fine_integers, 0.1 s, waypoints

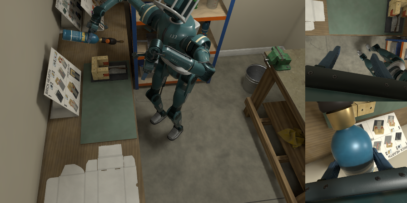R 443 -459 268, 64 5 -77, 36 86 36, 73. L 468 174 452, 12 -27 -96, -74 -67 9, 77. Base. Camera 1103 895 1478, -42 -42 -80, -73 68 2
44285,-45894,26787,6218,23861,2987,7256,46841,17444,45157,26816,-11714,3251,7707,0,0,0

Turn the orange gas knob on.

47290,-40543,31523,6051,21624,4679,5465,48844,13963,46524,25076,-14029,4178,7278,-29,25,4
